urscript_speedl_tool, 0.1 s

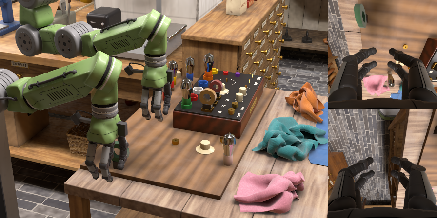R -136 669 1073, 0 100 0, 38 0 93, 40, tips 18 -28 146, 18 28 146, -18 28 146, -18 -28 146. L -22 645 1336, 1 100 1, 32 -1 95, 27, tips 18 22 147, 18 -21 147, -18 -21 146, -18 21 146. Base. Camera 821, 0 43 90, 100 0 0

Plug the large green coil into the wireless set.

speedl(in_tool([0.000, 0.000, 0.000, 0.00, 0.00, 0.00]), a=5) # right
rq_move(174) # right
set_thumb([0.000, 0.000, 0.000]) # right
set_index([0.000, 0.000, 0.000]) # right
set_middle([0.000, 0.000, 0.000]) # right
set_ring([0.000, 0.000, 0.000]) # right
speedl(in_tool([0.183, -0.154, 0.070, 0.02, 0.00, -0.05]), a=5) # left
rq_move(195) # left
set_thumb([0.000, 0.000, 0.000]) # left
set_index([0.000, 0.000, 0.000]) # left
set_middle([0.000, 0.000, 0.000]) # left
set_ring([0.000, 0.000, 0.000]) # left
set_base([0.000, 0.000, 0.00])
